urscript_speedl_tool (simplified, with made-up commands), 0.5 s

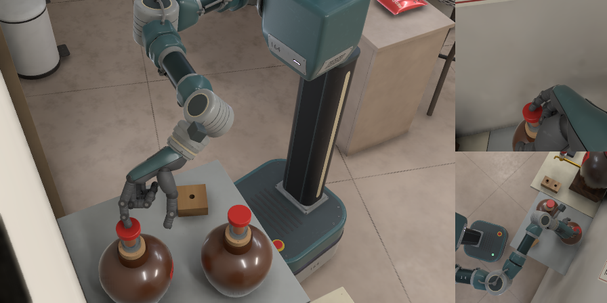R -121 815 552, -1 74 -67, -100 -2 -1, 35, tips 15 12 125, 18 82 125, 7 43 74, -10 40 66, -22 39 59. Base. Camera 1059, 2 75 66, 100 -3 0

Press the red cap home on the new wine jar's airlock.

speedl(in_tool([-0.030, -0.006, 0.027, 0.00, 0.00, 0.00]), a=5)
rq_move(161)
set_thumb([0.000, 0.000, 0.000])
set_index([-0.005, 0.001, 0.000])
set_middle([0.000, 0.000, 0.000])
set_ring([0.000, 0.000, 0.000])
set_little([0.000, 0.000, 0.000])
set_base([0.000, 0.000, 0.000])
